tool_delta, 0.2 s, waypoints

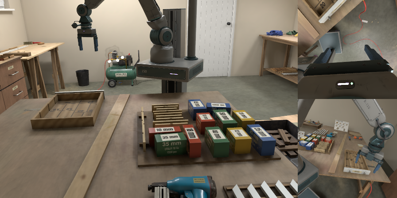R -378 210 1542, 0 100 0, -88 0 47, 110. Base. Camera 485, -1 34 94, 100 3 0

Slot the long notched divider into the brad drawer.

R498500499500500500500 B533501530
